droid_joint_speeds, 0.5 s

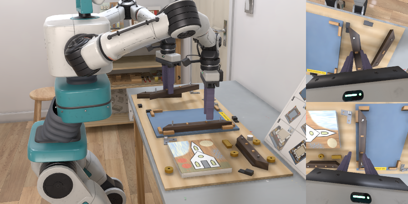R joints 116 30 -125 98 -69 68 69, 471 -155 865, 0 0 -100, 21 98 0, 45. L joints 108 41 -112 114 -81 76 -93, 407 166 862, 0 0 -100, -31 95 0, 27. Torso joints 295. Base. Camera 18 -1316 1350, 20 92 -33, 98 -22 -3

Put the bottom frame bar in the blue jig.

[-0.09, 0.45, 0.01, -0.33, -0.10, 0.19, 1.12, 0.65, 0.07, -0.32, -0.02, -0.25, 0.15, -0.04, 1.83, 1.00, 0.003, 0.000, 0.000, 0.000]
